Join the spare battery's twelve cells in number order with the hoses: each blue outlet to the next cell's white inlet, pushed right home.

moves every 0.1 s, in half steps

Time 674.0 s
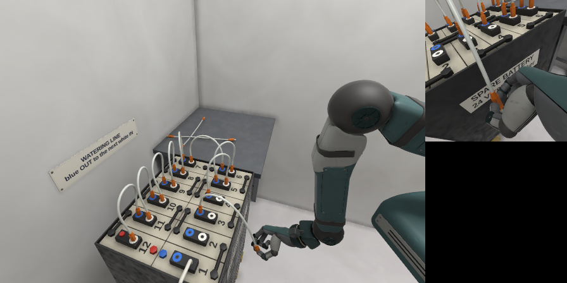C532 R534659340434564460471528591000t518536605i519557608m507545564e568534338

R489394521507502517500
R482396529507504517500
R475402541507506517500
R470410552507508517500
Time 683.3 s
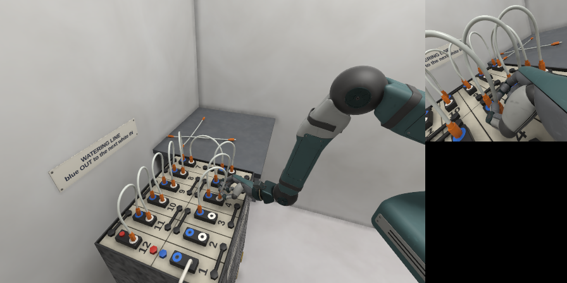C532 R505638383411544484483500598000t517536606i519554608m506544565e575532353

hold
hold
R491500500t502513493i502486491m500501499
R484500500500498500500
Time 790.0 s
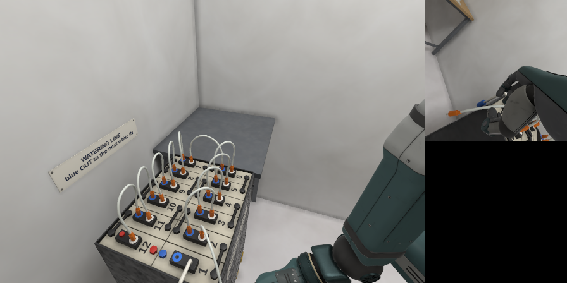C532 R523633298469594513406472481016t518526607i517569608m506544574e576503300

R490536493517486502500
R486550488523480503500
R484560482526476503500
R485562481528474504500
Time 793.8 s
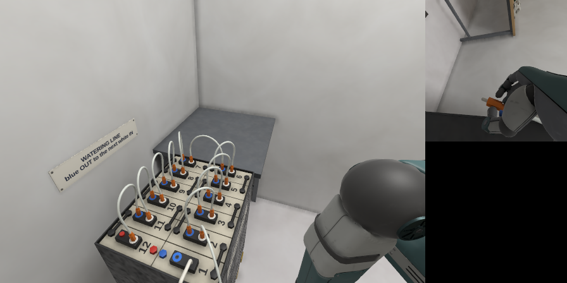C532 R509675298452577541423486437011t518529607i518565608m506544574e556547297

Ri500495500
Ri500495500
Rt499497500i500495500
Rt500496500i501495500
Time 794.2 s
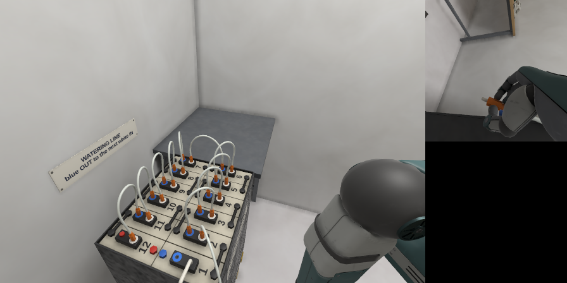C532 R509675298452577541423486437007t517530607i518560608m506544574e556547297

Ri501495500
Ri501495500
Ri500495500
Rt500505498i500496497
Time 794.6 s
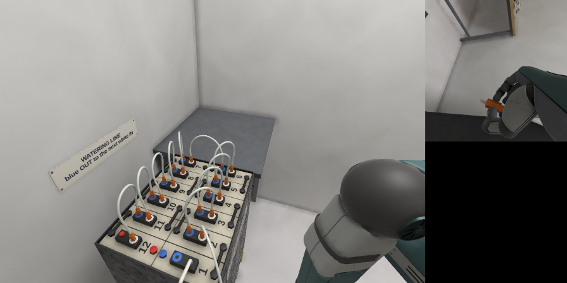C532 R509675298452577541423486437007t517527607i519554608m506544574e556547297

Rt501516493i502487491m500500497
Rt503525487i505480484
Rt503526485i506477480m500500497
R500496500t503526483i506474477m500500497
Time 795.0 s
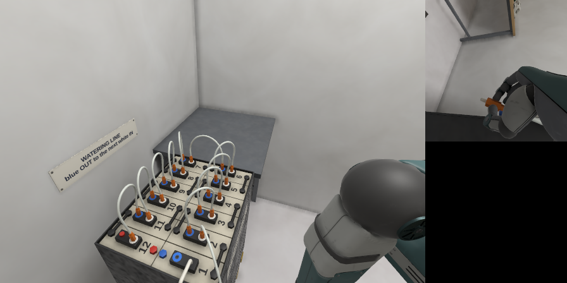C532 R509675298452577541423486437003t518531607i519555609m506544571e556547297

R500492500t502526482i506473477m500500497
R500488500t502526481m500500497
R500486500500500500500m500500497
R500488500
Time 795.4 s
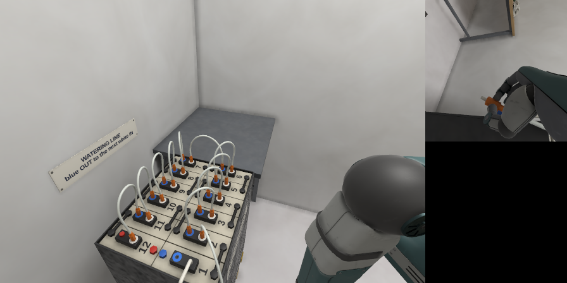C532 R509673298452577541423486437002t519533608i519556609m506544568e556545297

R500492500i507473476m500500497
hold
Rm500500497
hold
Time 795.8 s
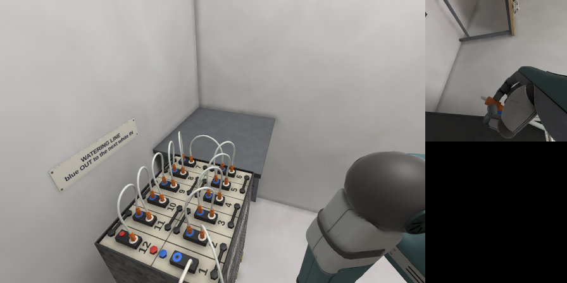C532 R509672298452577541423486437002t519533608i518556609m506544565e556544297

R500492500
R500470500504498502500m500501499
R499444502507496504500
R495418504511494506500
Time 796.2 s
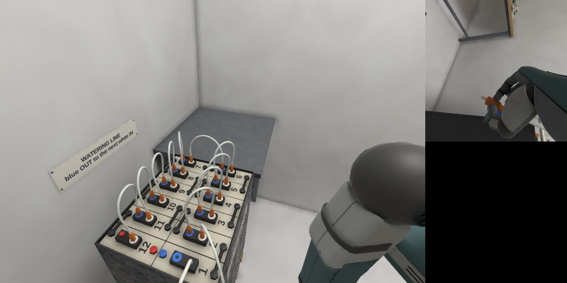C532 R509666298450575542425486436002t520533608i518556609m506545563e557539297

R490400510512494507500
R480392516514494508500
R471394525516496509500
R461402534516498509500
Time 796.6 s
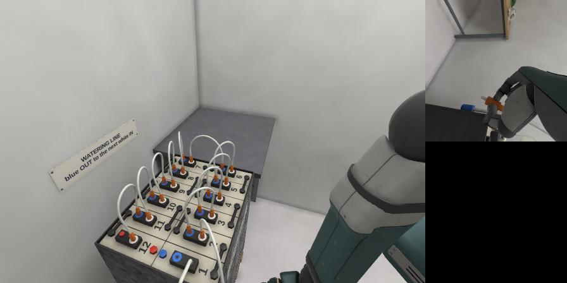C532 R505644301444568547428489432003t520533608i518556609m506545563e564521298

R452412542516500509500
R440424552516502509500
R430436558516502509500
R422454564517504507500
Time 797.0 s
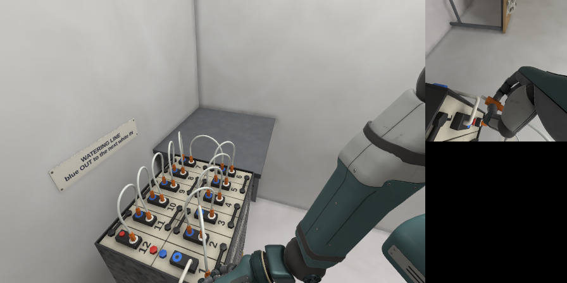C532 R493628311441559555428492431002t520533608i518556609m506545563e569512303

R417476569517504507500
R417502569517504507500
R422522564517502507500t500525481i507472476
R441542550515502506500
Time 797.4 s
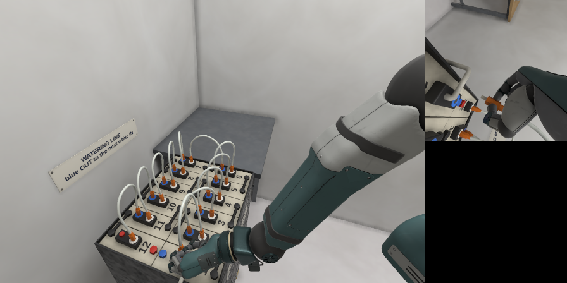C532 R476626325440549563426497432002t519533608i518556609m506545563e566518309

R461548534512500504500
R480544516507500504500
R493530505505498503500
R501516498
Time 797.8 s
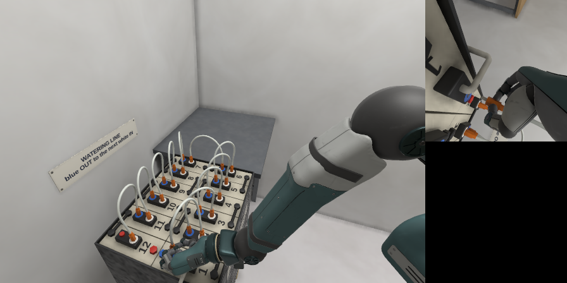C532 R470635330439544566427500432002t519533608i518556610m506545563e561529311

hold
hold
hold
R504506502501500498500
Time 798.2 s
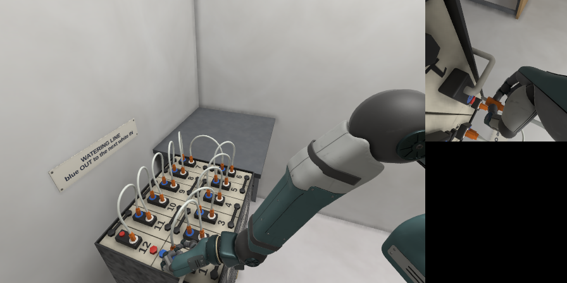C532 R470635330439543566427500432002t519533608i518556610m506545563e561530311

R505512503502500496500
R507512504502500496500
R506510501502500496500
R504508500
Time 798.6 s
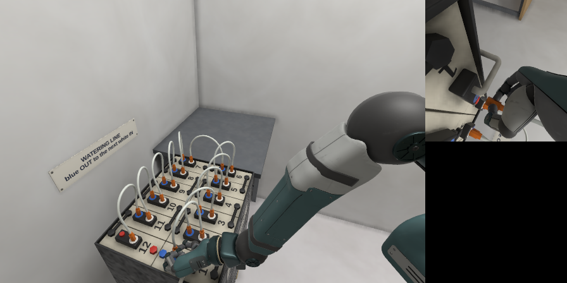C532 R472638330440544567427503432002t518533608i518556610m506545563e561530312

R503508499
R500508500
R500508500
R500508500
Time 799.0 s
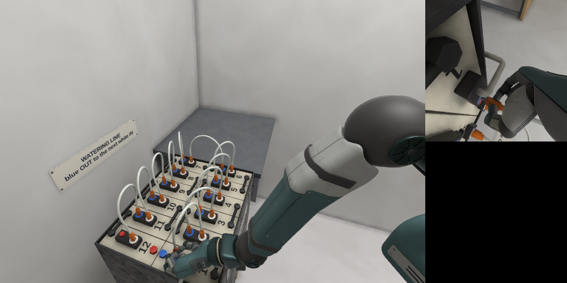C532 R472639331440544567427503432002t518533608i518556610m506545563e560532312

R501508498
hold
hold
hold
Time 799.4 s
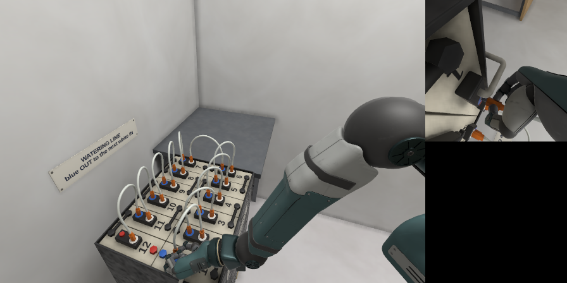C532 R472640330439544567427503432002t517533608i518556610m506545563e560532312

R500498500
R500494500
R499492497
hold
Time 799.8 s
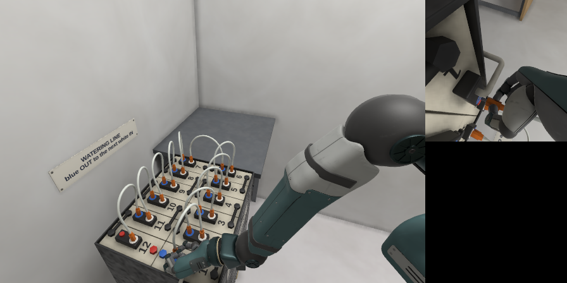C532 R472639330440544566427503432002t517533608i518556610m506545563e560531312

R500500496
R501506498500500500500
R500508500
R500508500
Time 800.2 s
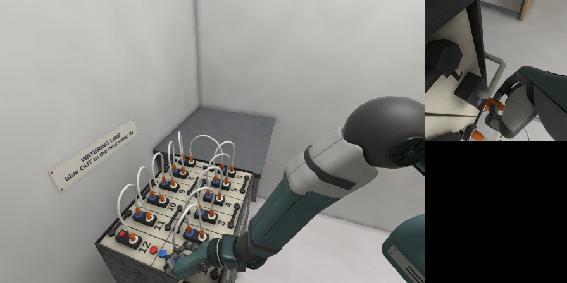C532 R471640330439544566427503432002t517533608i518556610m506545563e560532311

hold
hold
R501500498
R500494500
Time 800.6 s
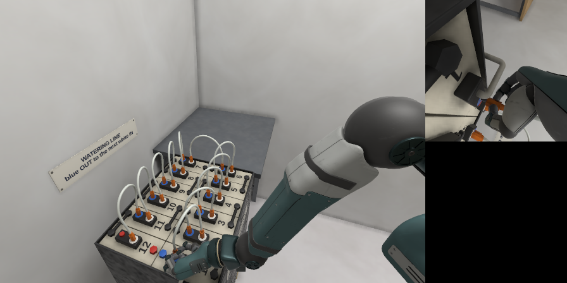C532 R471640330439544566427503432002t517533608i518556610m506545563e560532311

R497492501
R496494503t501524481i507472474
R497502501
R499506502
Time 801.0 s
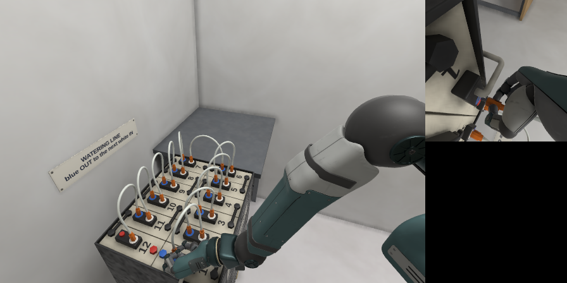C532 R471639330440544566427503432002t517533608i518556610m506545563e560532311

R500508500
R500506500
R501506498
hold
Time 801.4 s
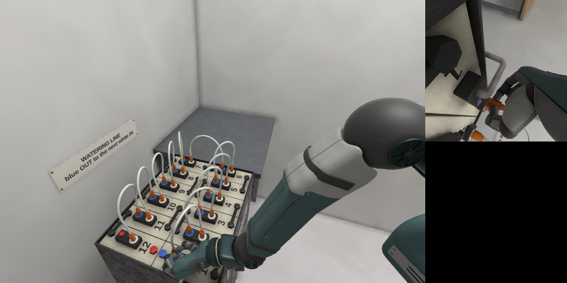C532 R471640330439544567427503432002t517533608i518556610m506545563e560533312

hold
R503498499
R503492499
R505492498
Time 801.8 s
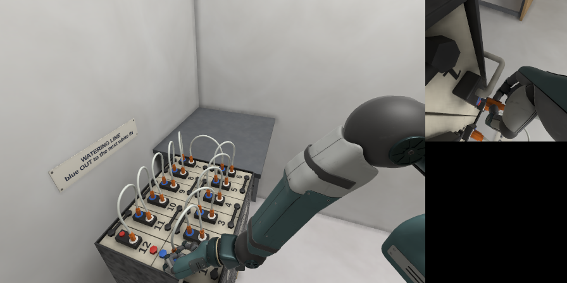C532 R471639330440544566427503432002t516533608i519556610m506545563e560532311

R509496496
R507502495
R502506496
R500508500
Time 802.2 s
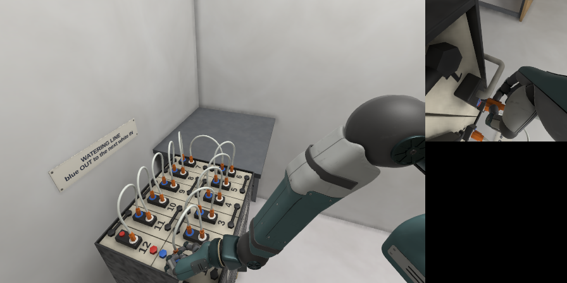C532 R472640330439544566427503431002t516533608i519556610m506545563e560531311

R500506500
R500504500
hold
hold
hold
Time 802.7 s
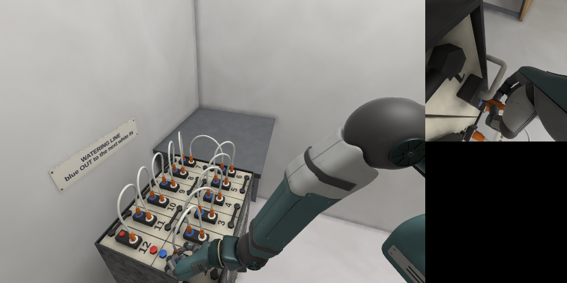C532 R472640330439544566427503431002t516533608i519556610m506545563e560532311

R499502502
R497502505
R498504504
R501508503
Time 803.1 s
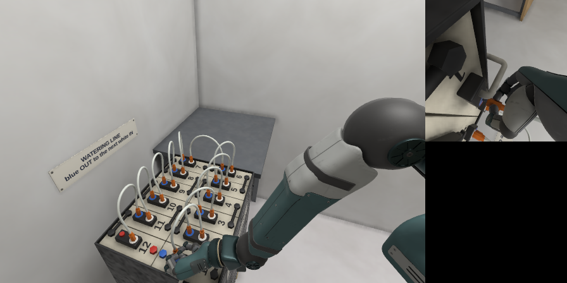C532 R472640330440544567427503432002t516533608i519556610m506545563e560533312

R502512501
R504516500
R504520500
R504520500
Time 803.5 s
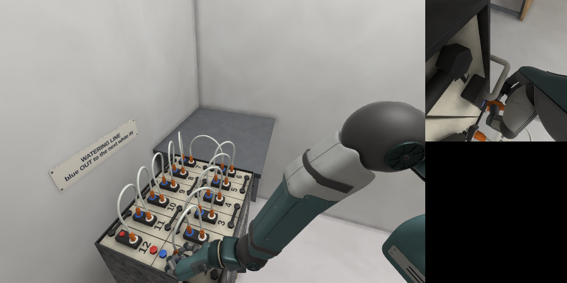C532 R472642330439543567427503432002t515534608i518557610m506545563e559534312

R506522501
R506524501
R504524500
R504526500t508523482i508471475
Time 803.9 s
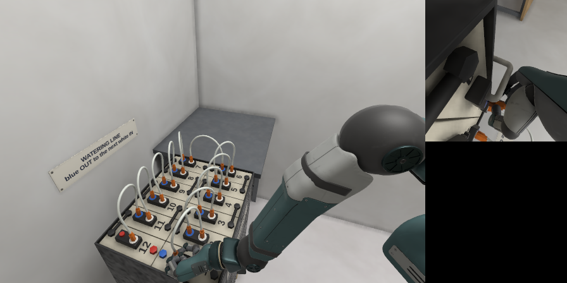C532 R472643330439543567427502432001t513535606i518558610m506545563e559535312

hold
hold
hold
R504510500
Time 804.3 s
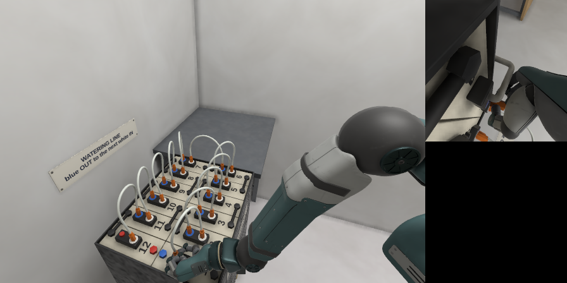C532 R472643331439543567427502432001t513535606i518557610m506545563e559536312

R503500499
R501498498
hold
hold
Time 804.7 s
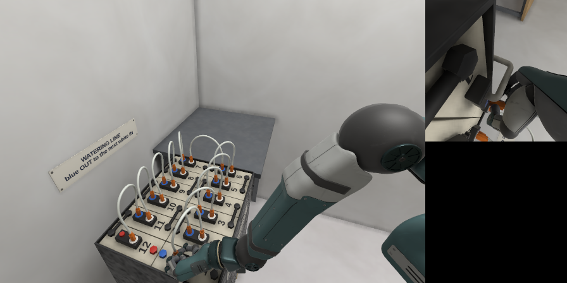C532 R472643331440544567427503432001t515535607i518557610m506545563e559535312

R500500500
hold
hold
R501500498
R500500500
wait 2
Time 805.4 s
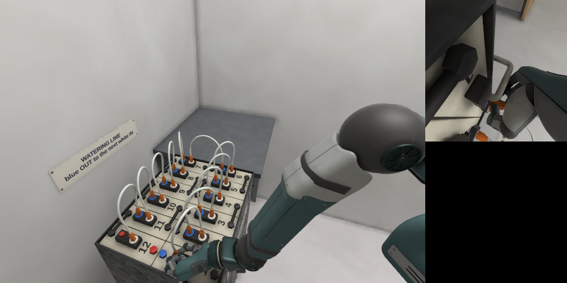C532 R472643331440544567427503432001t515535607i518557610m506545563e559535312

hold
Rt504518488i505478485
R501502498t501506497i501493497
R502502496t500499500i500501500
Rt500496500i500503500
Rt501494501i500506499m500500501
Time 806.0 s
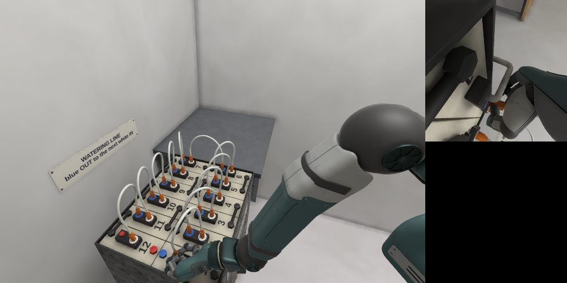C532 R472643330440544567427503432004t515533607i518559610m506545563e559535312

Rt501488499i499512497m500499505
Rt502492500i499510498m500500506
Rt501497499i499505499m500500506
R502498501t501502500m500500506
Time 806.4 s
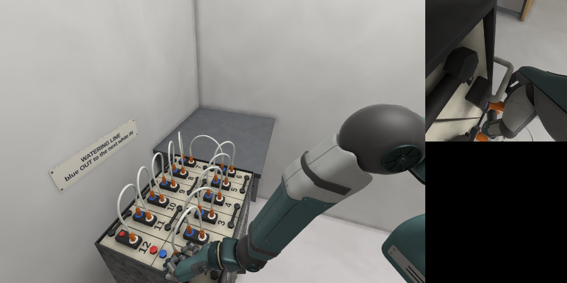C532 R472643330440544567427503432019t516524607i517570608m506544569e559535312

R501492503496502498500i500499500m500499505
R499484502491504495500i500499500
R499478502488506493500m500500502
R499476502488506493500m500500502
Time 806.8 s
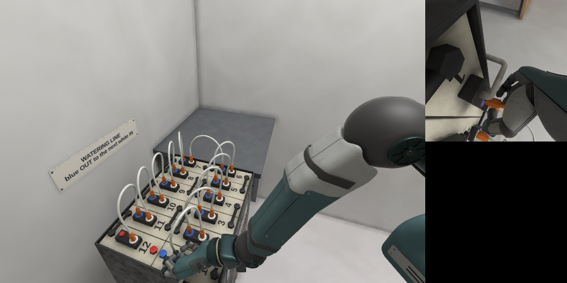C532 R472641330442549566426502433015t517526607i517568608m506543573e560531312

R498478504489506494500
R499482502491504495500
hold
R500496500
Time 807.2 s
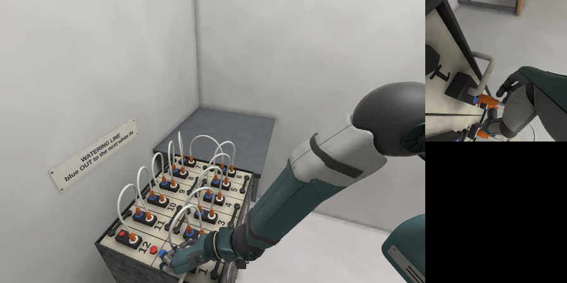C532 R472637331446554564424500435015t517526607i517568608m506543575e562527312

hold
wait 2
R496498500t501504500i501495500
R493496501
R494496499t501504500i501495500
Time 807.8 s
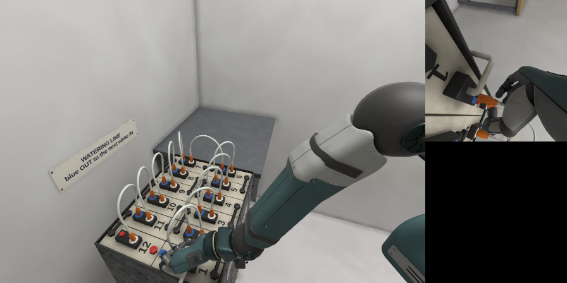C532 R471637331446554564424500435011t517528607i518565608m506543574e562527312

Ri500495500
Rt500502500i500495500m500501500
Rt500502500i501495500
Rt500503500i501494500
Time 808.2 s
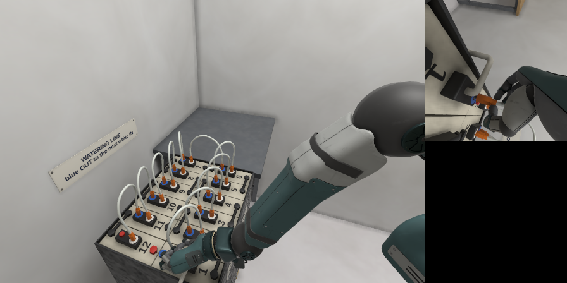C532 R471637331446554564424500435005t518531607i518559608m507543574e562527312

Rt500503500i501495500
Rt500503500i500495500
Rt500504499i500500499
Rt500499499i500498499
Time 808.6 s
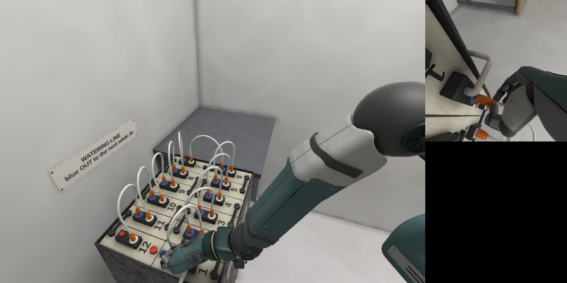C532 R471637331446554564424500435000t518534607i519556609m507544574e562527312

Rt501510494i502489493m500500499
Rt503519488i505480486m500500497
Rt504526482i506475480m500500497
Rm500500497
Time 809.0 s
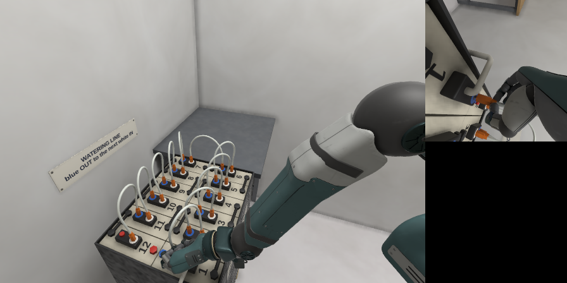C532 R471637331446554564424500435000t518535606i519555608m507544571e562527312

Rm500500497
Rt504526481i507475479m500500497
R502502501i507474478m500500497
R504502502t504527480m500500497
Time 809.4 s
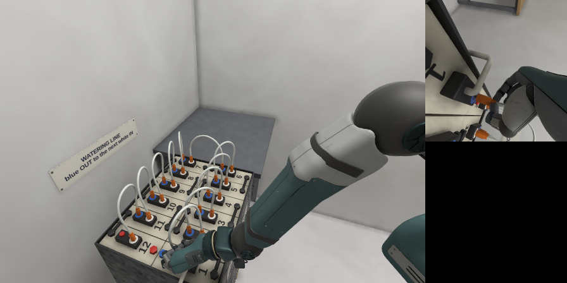C532 R471637331446554564424500435000t518536607i519555609m507544568e562527312

R504502502
Ri507473477m500500497
R504508502
R504514502
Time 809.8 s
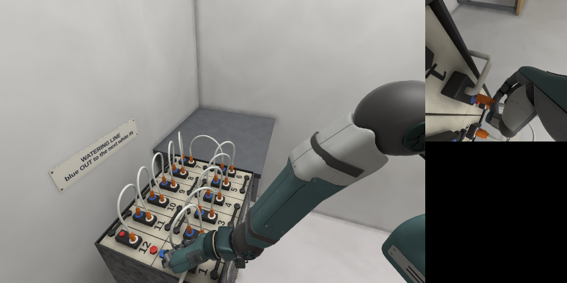C532 R471637331446554564424500435000t518536607i519555609m507544564e562527312

R506520501m500501498
R506528501
R508534502
R510538503499500497500
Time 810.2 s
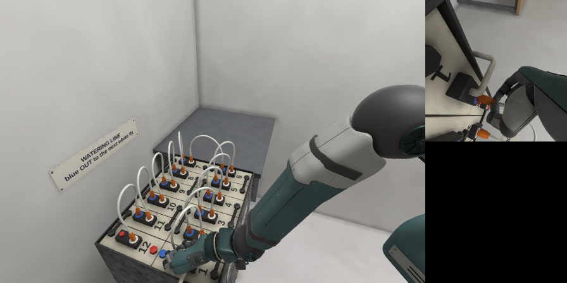C532 R472638331445554564424499435000t517537606i518555609m507545563e561529312

R508536502
R510542503
hold
hold
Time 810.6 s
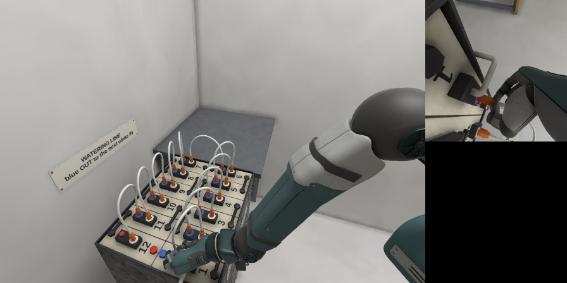C532 R472638331445553564423498436000t517537606i518555609m507545563e561530312

R504520500
R503502499
R501498498
hold
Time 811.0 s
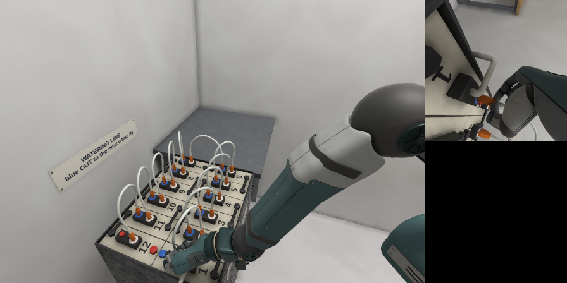C532 R472638331446555564424500436000t517537607i518555610m507545563e562528312

hold
hold
Rt504524483i506476479m500500501
Rt502510493i502491491m500499505
Rt500492499i499511497m500499509
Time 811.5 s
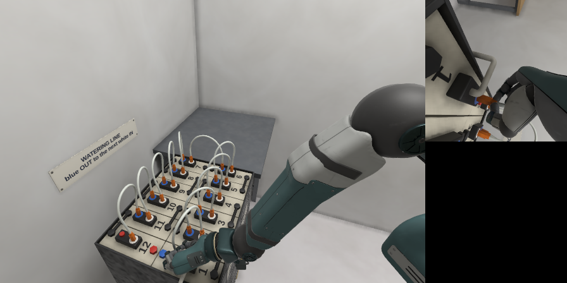C532 R472638331446554564424500435000t517536606i518555609m507544565e562528312

Rt500484499i498519498m499499510
Rt499482501i497521499
Ri498512500
Rt499496500m500500502
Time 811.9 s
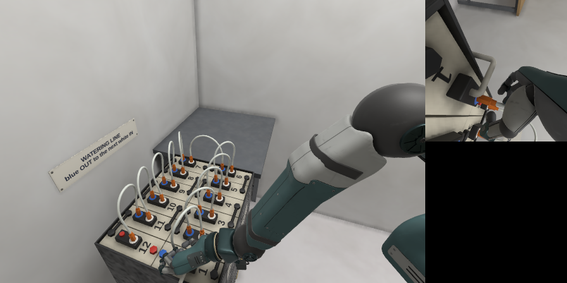C532 R472638330446554564424500435025t517519607i516575607m506543573e562528312

Ri500499501
R509492496501500498500t500501500
R523478487503496495500
R540456481503494490500
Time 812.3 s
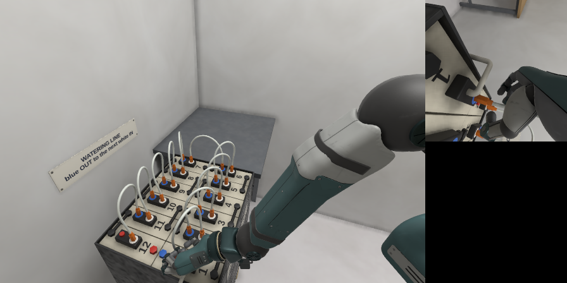C532 R475635329446555564425503434024t516520606i516574608m506543575e563525311

R557434483506494485500
R564418491506494481500
R564410503506496481500
R558406515506498481500
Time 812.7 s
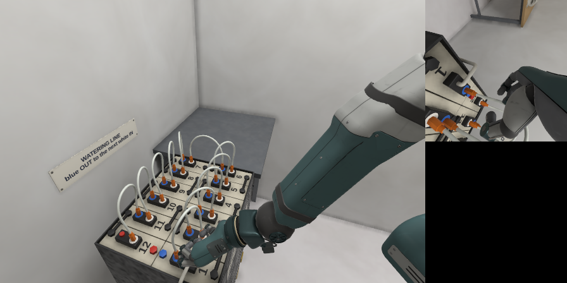C532 R486621327450558564428513432024t516520606i516574608m506543575e574506309

R552404526507500479500
R542402536505502478500
R532402547505502478500
R517404557504504480500
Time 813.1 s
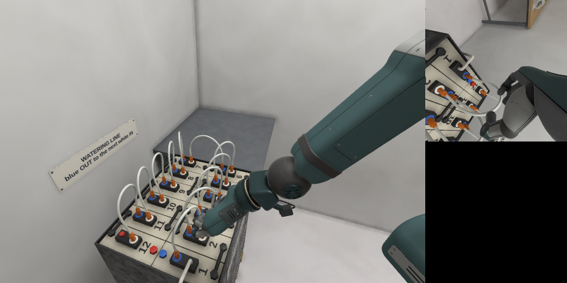C532 R496599334460562567431527433024t516520606i516574608m506543575e590491309

R502408567504504480500
R491414575503506479500
R481418581503506479500
R478424579502506480500
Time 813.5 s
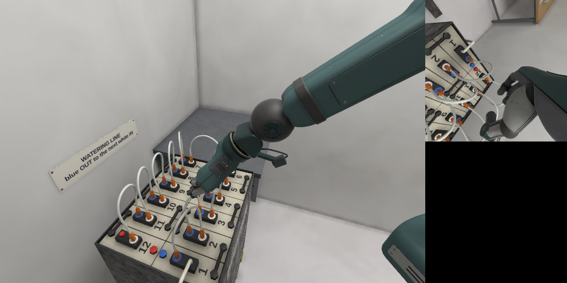C532 R494582349471566570434539436024t516520606i516574608m506543575e598487312

R478432574502504483500
R485442560501502485500
R494454545501502489500
R501468528
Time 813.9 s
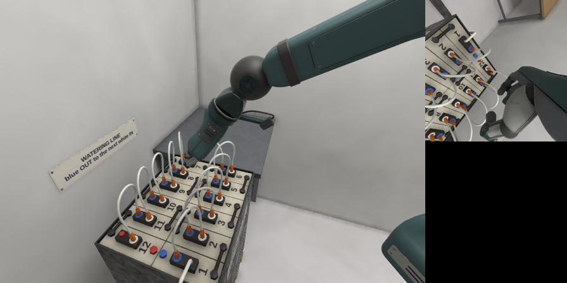C532 R491571360479568570436545437024t516520606i516574608m506543575e596488316

hold
R502496505
hold
hold
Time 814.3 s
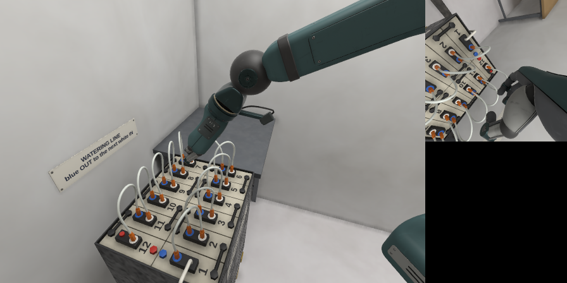C532 R491570361479568571436545438024t516520606i516574608m506543575e596488316

hold
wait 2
R502502501
hold
hold
